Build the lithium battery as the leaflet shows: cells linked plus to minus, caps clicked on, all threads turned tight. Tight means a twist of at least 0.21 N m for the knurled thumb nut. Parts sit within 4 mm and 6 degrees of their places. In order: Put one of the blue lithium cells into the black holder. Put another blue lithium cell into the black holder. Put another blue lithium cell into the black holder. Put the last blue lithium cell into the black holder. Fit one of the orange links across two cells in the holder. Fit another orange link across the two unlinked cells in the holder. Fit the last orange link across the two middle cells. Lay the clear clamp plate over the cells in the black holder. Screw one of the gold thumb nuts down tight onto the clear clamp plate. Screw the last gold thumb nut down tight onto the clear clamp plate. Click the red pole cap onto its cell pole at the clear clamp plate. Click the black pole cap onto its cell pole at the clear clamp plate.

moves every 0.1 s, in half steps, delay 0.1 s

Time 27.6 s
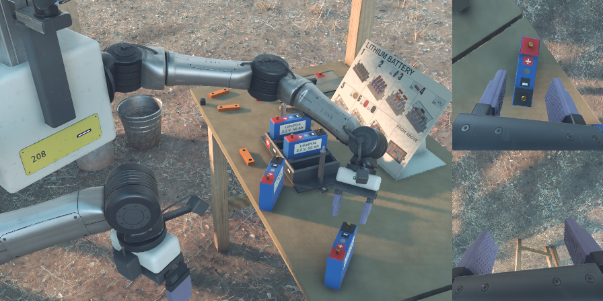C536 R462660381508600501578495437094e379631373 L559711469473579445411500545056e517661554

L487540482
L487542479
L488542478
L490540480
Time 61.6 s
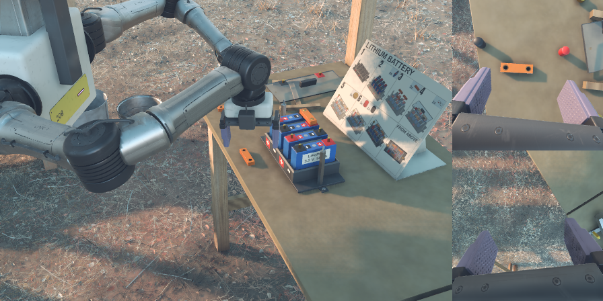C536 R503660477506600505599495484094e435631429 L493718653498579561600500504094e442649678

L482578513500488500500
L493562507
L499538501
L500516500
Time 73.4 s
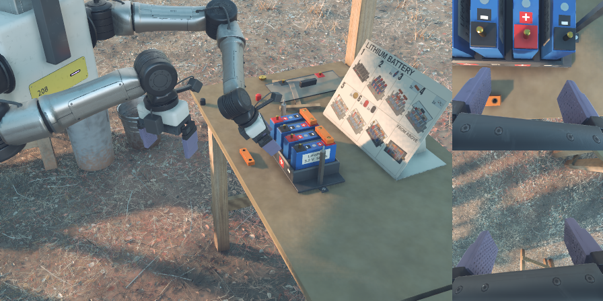C536 R460659474507600502588495453094e380631451 L518723568559580512521500402094e486652636

L420554561501484501500e495526537
L428546557501486501500
L445536544501488501500
L464524529500492500500
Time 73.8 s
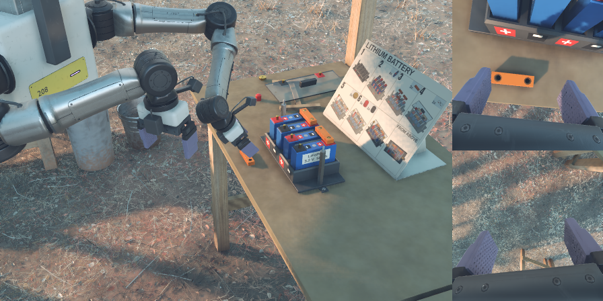C536 R460660474507600502588495453094e380631451 L504732578557580518530500405094e485657642

L482512513
hold
hold
hold
L511514503
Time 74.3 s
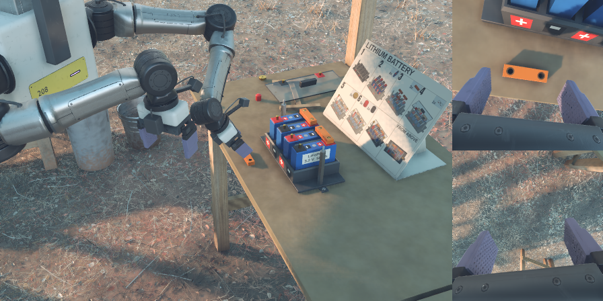C536 R460660474507600502588495453094e380631451 L500734581557580519532500405094e485659644

L521528508501500501500
L525538510
L524538508
L522536507e499512496
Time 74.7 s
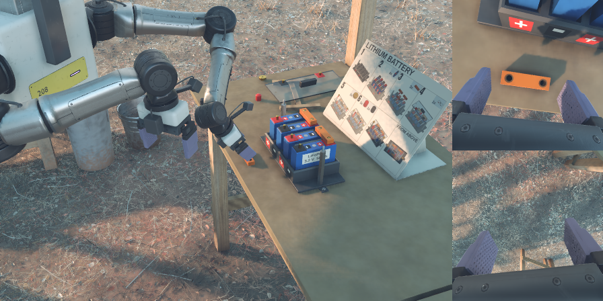C536 R460660474507600502588495453094e380631451 L504739582556580520532501405094e484661644

L518528505e499508496
L511516503e499506499
Le500500500
hold
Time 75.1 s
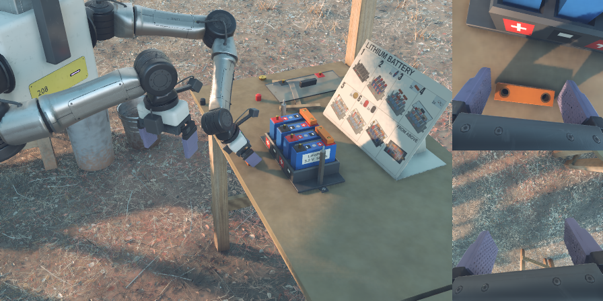C536 R460659474507600502588495453094e380631451 L508745584556580520532501405094e484664643

L500498500500500500460
L500500500500500500460
L500500500500500500460
hold
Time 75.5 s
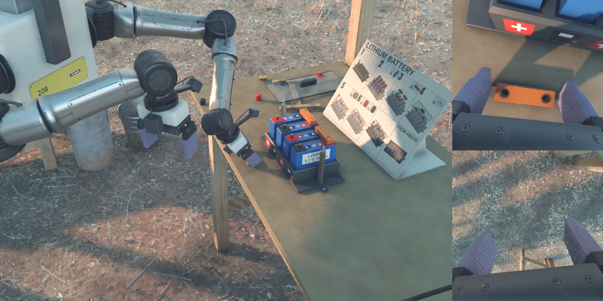C536 R460660474507600502588495453094e380631451 L508745584556580520532501405094e484663643

L500500500500500500460
L500500500500500500460
L500500500500500500490
L500500500500500500490
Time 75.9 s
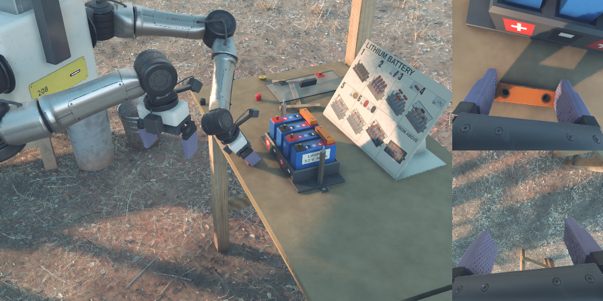C536 R460660474507600502588495453094e380631451 L508745584556580520532501405079e484663643

L500500500500500500490
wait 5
L500478500
L500454500
L506426500
L511410498
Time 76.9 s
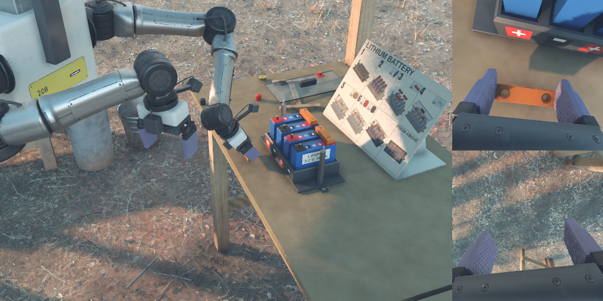C536 R460660474507600502588495453094e380631451 L508737584556580519532501405079e484659646

L526406496e502448514
L541414492e502448509
L562426488
L579436486
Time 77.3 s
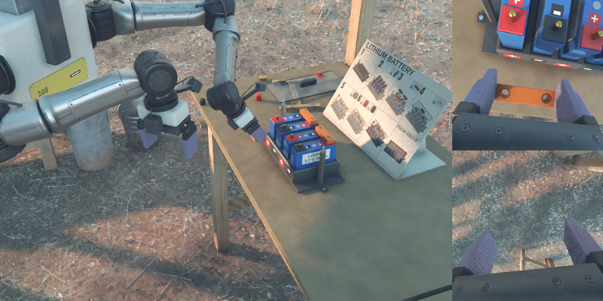C536 R460660474507600502588495452094e380632451 L516718582556581520532501405079e485649648

L590446484
L593456484500502500500
L580468484e504486475
L560484489e504492475
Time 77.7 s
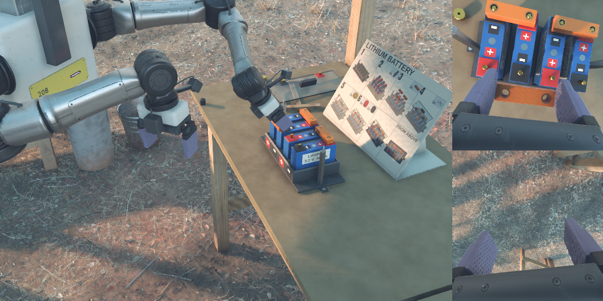C536 R460659474507600502588495453094e380631451 L535709579555581519532501405079e485646644

L533508492e502502482
L513526496
L503520500
L500506500
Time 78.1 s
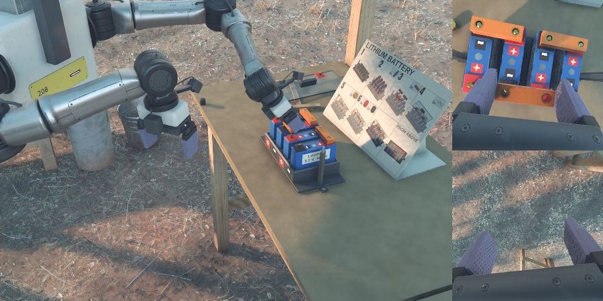C536 R460660474507600502588495453094e380631451 L539711578556581519531501405079e486646641

hold
hold
hold
hold
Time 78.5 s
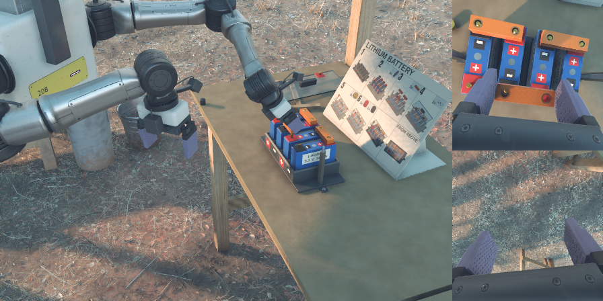C536 R460660474507600502588495453094e380631451 L539711578556581519531501405079e486647641

L500510500499500499500
L499518501
L499522501
L500520500
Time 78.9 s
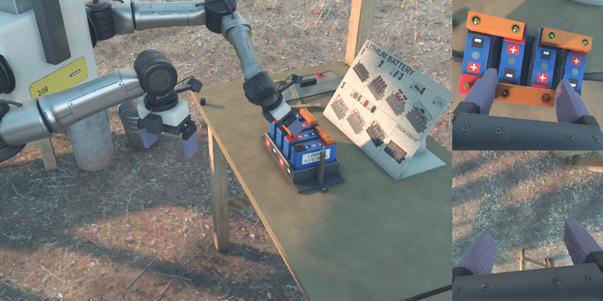C536 R460660474507600502588495453094e380631451 L539715578556580519531500405079e486648641

L500518500
L500516500
L500512500
hold
